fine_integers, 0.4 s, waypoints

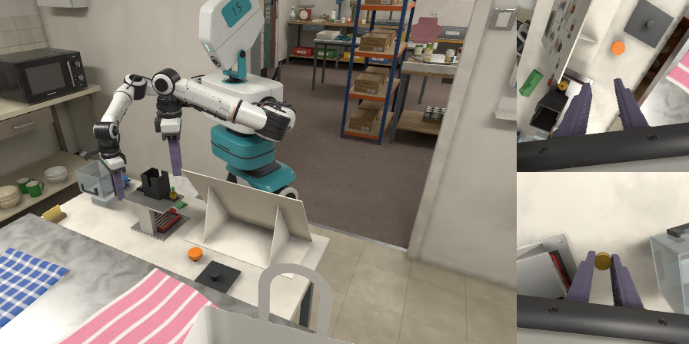R 560 -91 102, 0 0 -100, -3 -100 0, 24. L 469 229 316, 0 0 -100, 53 85 0, 36. Base. Camera 889 1083 810, -57 -66 -48, -76 66 0
55990,-9124,10226,-31379,520,-69,2443,46928,22928,31643,-8666,-30193,38,3644,0,0,0

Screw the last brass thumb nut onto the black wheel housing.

52715,-7258,17914,-30662,-6767,79,0,46904,22898,31635,-8430,-30273,30,3644,28,5,9
